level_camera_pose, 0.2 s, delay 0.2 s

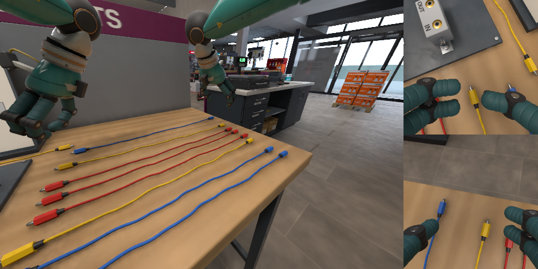R 66 105 522, 30 83 47, 79 6 -61, 72, tips 0 -44 146, 12 45 146, -12 45 146. L -327 120 254, -45 87 -21, -22 13 97, 20, tips 0 19 129, 12 -18 130, -12 -18 130. Base. Head -26 26. Camera 1061, 0 43 90, 100 0 0
R517526381530583547579506439072t500500500i500500500m500500500 L418530314455587479478513597020t500500500i500500500m500500500 B500500500 E500500

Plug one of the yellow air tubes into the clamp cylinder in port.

R515538381536575555578509438073t500499500 L418544314447581475477514596020 E501500
